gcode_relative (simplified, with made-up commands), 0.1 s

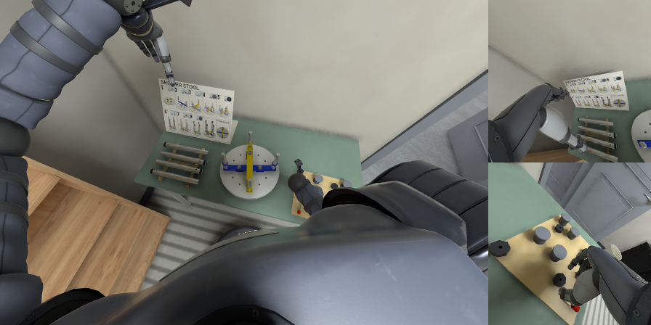R 216 -381 61, 0 1 -100, -41 -91 -1, 26, tips 15 18 124, 15 75 126, 6 43 74, -10 41 66, -21 39 59. L 603 24 539, 0 0 -100, -100 0 0, 96, tips 15 12 123, 21 -106 124, 4 -106 125, -13 -107 122, -28 -104 102. Base. Head -20 62. Camera 111 -22 819, 44 -16 -88, -34 -94 0

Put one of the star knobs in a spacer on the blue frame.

T1 G91 G1 X0.2 Y0.4 Z-10.0 A0.0 B0.0 C0.0 S26.3
